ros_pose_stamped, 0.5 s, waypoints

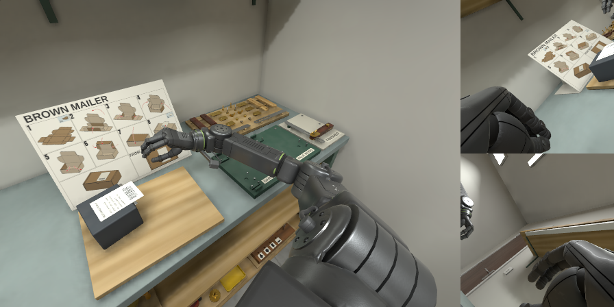R 540 -252 187, 49 76 -43, 5 47 88, 24, tips 13 21 104, 20 57 105, 5 58 105, -9 34 56, -18 33 50. L 532 275 172, 25 -34 -91, -69 59 -42, 0, tips 12 -35 104, 18 -42 105, 3 -41 105, -10 -42 102, -23 -44 92. Base. Head -50 40. Camera 108 -64 552, 49 -59 -64, -77 -64 0
right_pose: {position: {x: 0.5402, y: -0.2525, z: 0.1875}, orientation: {x: 0.150, y: 0.832, z: 0.494, w: 0.203}}
right_gripper: {position: 0.0243}
right_thumb: {thumb_x: 0.0125, thumb_y: 0.0207, thumb_z: 0.1043}
right_index: {index_x: 0.0197, index_y: 0.0574, index_z: 0.1050}
right_middle: {middle_x: 0.0051, middle_y: 0.0578, middle_z: 0.1054}
right_ring: {ring_x: -0.0086, ring_y: 0.0341, ring_z: 0.0558}
right_little: {little_x: -0.0183, little_y: 0.0329, little_z: 0.0503}
left_pose: {position: {x: 0.5316, y: 0.2747, z: 0.1719}, orientation: {x: -0.401, y: 0.890, z: -0.213, w: 0.047}}
left_gripper: {position: 0.0000}
left_thumb: {thumb_x: 0.0124, thumb_y: -0.0349, thumb_z: 0.1041}
left_index: {index_x: 0.0183, index_y: -0.0424, index_z: 0.1054}
left_middle: {middle_x: 0.0030, middle_y: -0.0410, middle_z: 0.1049}
left_ring: {ring_x: -0.0104, ring_y: -0.0419, ring_z: 0.1021}
left_little: {little_x: -0.0228, little_y: -0.0439, little_z: 0.0922}
base: {forward: 0.0000, left: 0.0000, turn_left: 0.000}
head: {pan: -0.872, tilt: 0.698}

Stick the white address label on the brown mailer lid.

right_pose: {position: {x: 0.5547, y: -0.2386, z: 0.0963}, orientation: {x: 0.140, y: 0.833, z: 0.497, w: 0.197}}
right_gripper: {position: 0.0244}
right_thumb: {thumb_x: 0.0121, thumb_y: 0.0204, thumb_z: 0.1046}
right_index: {index_x: 0.0197, index_y: 0.0575, index_z: 0.1050}
right_middle: {middle_x: 0.0051, middle_y: 0.0579, middle_z: 0.1057}
right_ring: {ring_x: -0.0086, ring_y: 0.0341, ring_z: 0.0560}
right_little: {little_x: -0.0179, little_y: 0.0324, little_z: 0.0496}
left_pose: {position: {x: 0.5317, y: 0.2734, z: 0.1723}, orientation: {x: -0.401, y: 0.890, z: -0.212, w: 0.047}}
left_thumb: {thumb_x: 0.0133, thumb_y: -0.0385, thumb_z: 0.1031}
left_index: {index_x: 0.0178, index_y: -0.0390, index_z: 0.1041}
left_middle: {middle_x: 0.0032, middle_y: -0.0402, middle_z: 0.1045}
left_ring: {ring_x: -0.0104, ring_y: -0.0418, ring_z: 0.1021}
left_little: {little_x: -0.0227, little_y: -0.0438, little_z: 0.0922}
